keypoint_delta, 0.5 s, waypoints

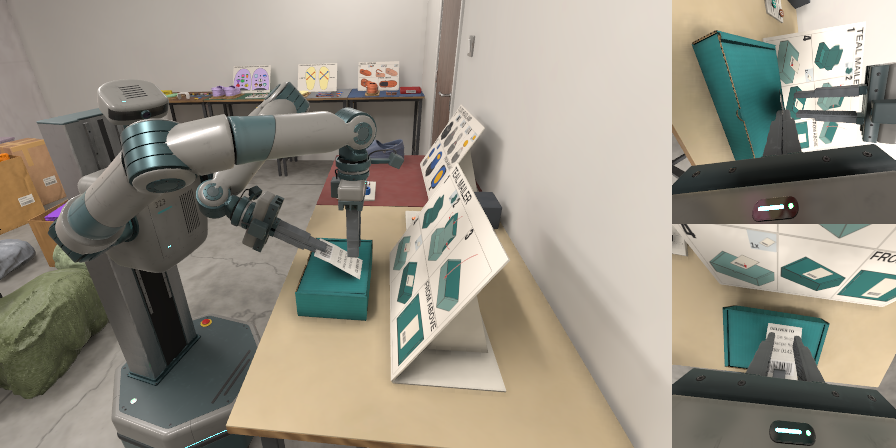R 25 421 696, 0 100 1, -14 1 -99, 34. L -50 429 706, 89 44 -13, 43 -90 -6, 0. Base. Camera 1367, -2 46 89, 100 4 0

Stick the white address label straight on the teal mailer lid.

R495547501 L488531501500500501500500501 B500500500
